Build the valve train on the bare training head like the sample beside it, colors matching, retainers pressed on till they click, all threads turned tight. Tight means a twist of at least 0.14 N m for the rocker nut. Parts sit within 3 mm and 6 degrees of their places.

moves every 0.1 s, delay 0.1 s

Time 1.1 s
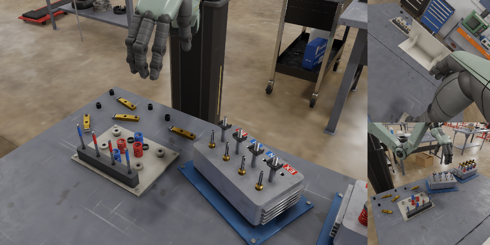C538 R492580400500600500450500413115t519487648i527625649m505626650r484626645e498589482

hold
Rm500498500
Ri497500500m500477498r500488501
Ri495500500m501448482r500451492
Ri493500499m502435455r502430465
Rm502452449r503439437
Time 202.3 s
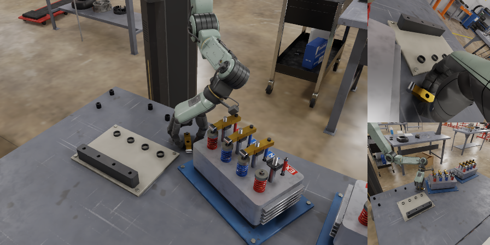C538 R502676447496600500400496494034t519529649i531581650m508582650r487550574e517618538

R500499500t500499500r500498505
R500493500500499500500
R500487500500496500500t500502500
R500487501500489500500t500503500
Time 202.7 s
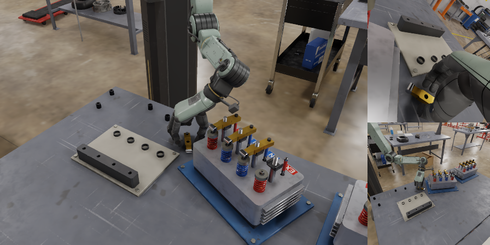C538 R502674447496600500400496493036t519527649i531582650m508582650r487548579e517619538

R500489501500481500500t500503500
R500491500500475500500
R500493500500471500500
R500494501500469500500
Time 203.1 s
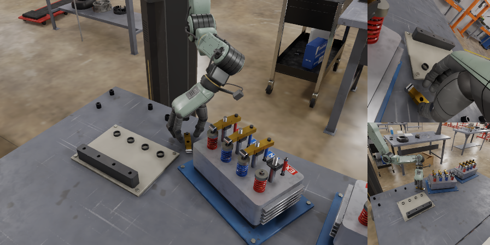C538 R502669447497600499408497462033t519530649i531582650m508582650r487548579e515622546

R499495501499468500500
R499496500499468500500
R499496500499469500500
R500496500499470499500
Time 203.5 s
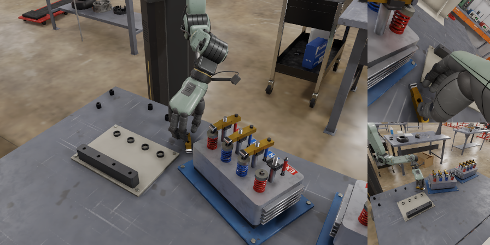C538 R502667447497600498436496423032t519530649i531582650m508582650r487548579e511625558

R500497501500470499500
R499498501500471500500
R499498500499471500500
R500498500499471499500
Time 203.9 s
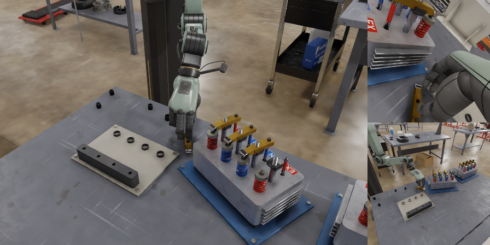C538 R502665448499600497477496403032t519530649i531582650m508582650r487548579e508626564

R500498500500472499500
R499498500500472500500
R499498500500471500500
R499498500500470500500
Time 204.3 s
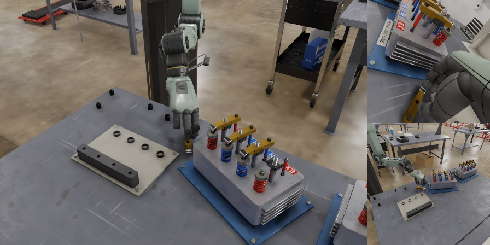C538 R502664448500600496521496402032t519530649i531582650m508582650r487548579e506626562

R499499500501469500500
R500499500501469500500
R500499499501469500500
R500500500501468500500
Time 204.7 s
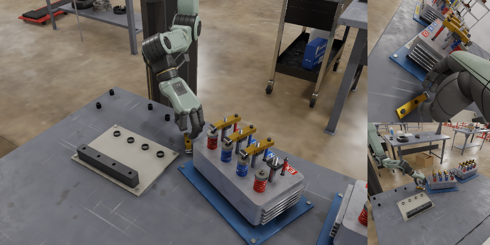C538 R502664448502600497563496423032t519530649i531582650m508582650r487548579e502624553

R499501500501468499500
R499502500501469500500
R500502500501469500500
R500503500501469500500
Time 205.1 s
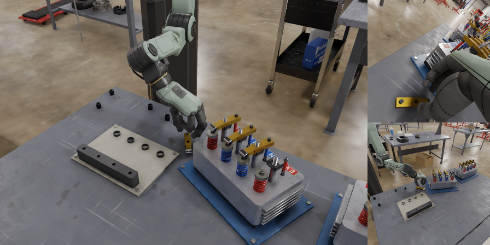C538 R502664448503600498592496461032t519530649i531582650m508582650r487548579e496619539

R500506500500470500500
R501509500500475500500
R501511500501483500500
R500509500501491500500
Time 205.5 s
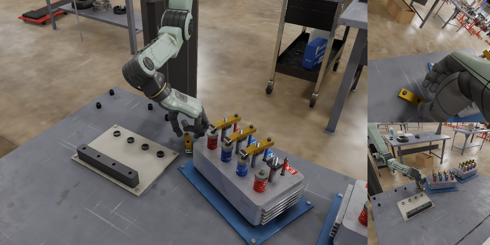C538 R502668448504600500600496502032t519530649i531582650m508582650r487548579e493612526

R499505501500496501500
hold
hold
hold
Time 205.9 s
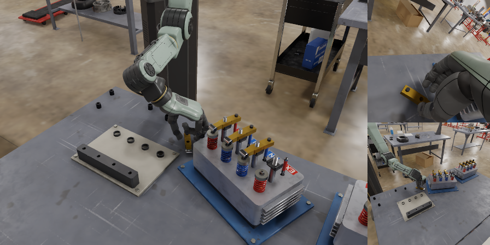C538 R502669448503600500600497508032t519530649i531582650m508582650r487548579e493610523

R501504499
R501508499500501500500
R501510499
R500510500
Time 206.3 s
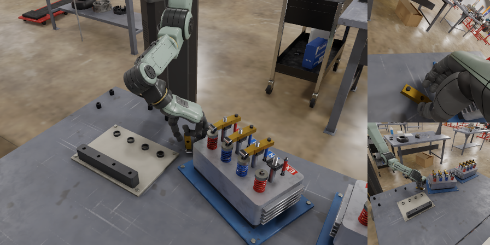C538 R502672447503600500600497507032t519530649i531582650m508582650r487548579e493610523

R500509500
R500508500
hold
hold
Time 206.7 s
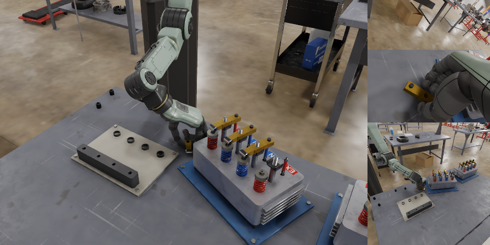C538 R502676447503600500600497507032t519530649i531582650m508582650r487548579e493609522

hold
hold
Rt500503500i500496500m500496500
Rt500505500i500494500m500494500
Rm500494500
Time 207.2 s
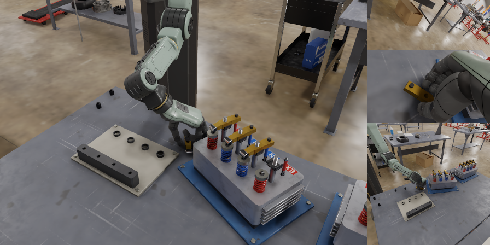C538 R502676447503600500600497507029t519532649i531580650m508580650r487548579e493609522

Rt500504500i500494500m500494500
Rt500504500i500494500m500494500
Rt500504500i500494500m500494500
Rt500499500i500499500m500498499
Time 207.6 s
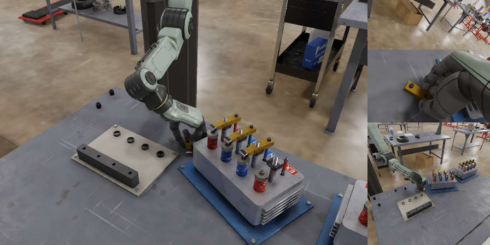C538 R502676447503600500600497507018t520536649i531573650m509573651r487548579e493609522

Rt500506498i499497499m499497498r500500499
Rt501512496i499495498m499495497r500500497
Rt502517495i499493497m499493497r500500496
R500495500
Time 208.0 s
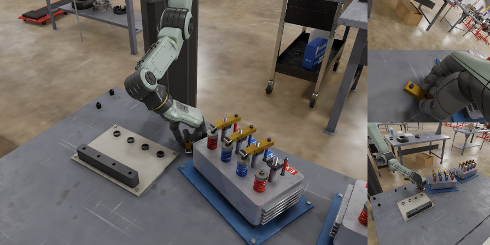C538 R502676447503600500600497507016t519537648i531572650m508572650r487548578e493609522

R500487500t501515496i498492497m500493497r500500497
R501475499500501500500r500500497
R502462498500502500500r500500497
R504453495500504500500r500501497
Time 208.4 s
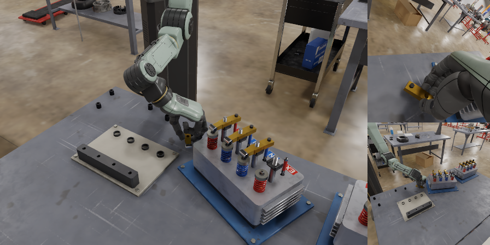C538 R503668447503600500600497506015t519538648i530572650m508572650r487548574e493610523

R506451492500507500500r500501497
R510451488501510499500
R513453483501513499500r500501497
R516457479501515500500
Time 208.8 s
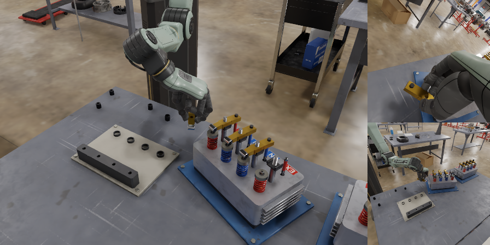C538 R506646443503600500600497493015t519538648i530572650m508572650r487549570e494609522

R518463477500517500500
R521469476500518499500r500502499
R521475474500518499500
R522480472499518500500
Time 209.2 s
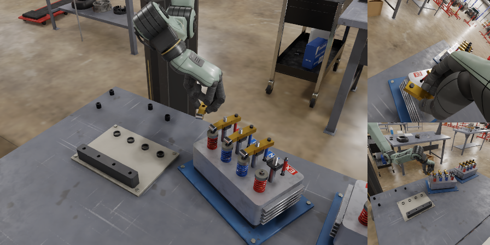C538 R514630432504600499594496467015t519538648i530572650m508572650r487551568e496606517

R524485470499519500500
R526488468499519500500
R528491466499518500500
R530493463499517500500
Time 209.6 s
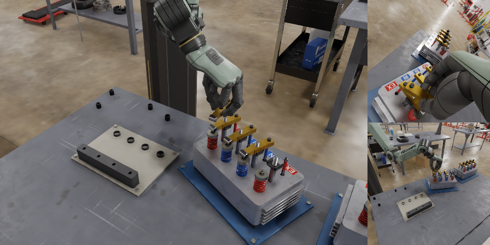C538 R525624419503600499581497442015t519538648i530572650m508572650r487552568e502603512

R531494460499517500500
R532496459499515500500
R533498459499513500500
R531500460499511501500
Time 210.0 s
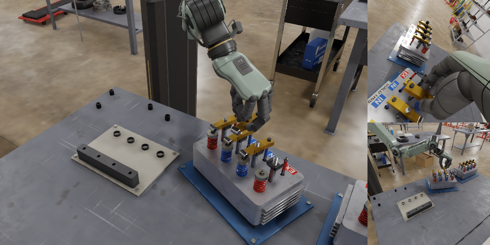C538 R539622401503600499565497424015t519538648i530572650m508572650r487552568e510595504

R529504463498508501500
R524508470498505500500
R515512481499503500500
R507511490
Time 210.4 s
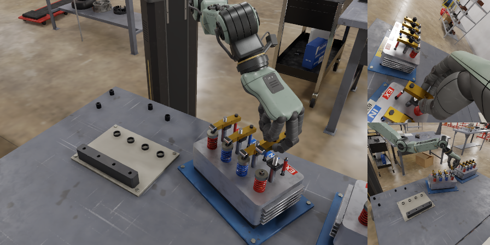C538 R551624386502600498557497418015t519538648i530572650m508572650r487552568e518583494

R502507497
hold
R499501501499500500500
hold
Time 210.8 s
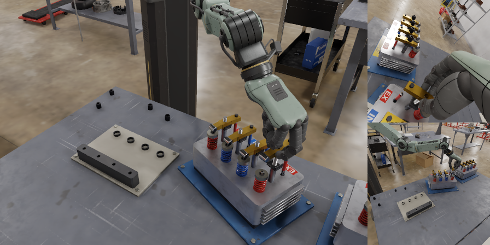C538 R552626384502600498556497417015t519538648i530572650m508572650r487552568e519581493

hold
R500501500
R501503500
R502504501499499501500
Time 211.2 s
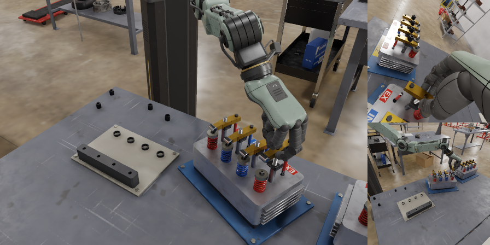C538 R552627384502600497556496417015t519538648i530572650m508572650r487552568e519581493

R501504500
R501505500
R500505500
R500506501
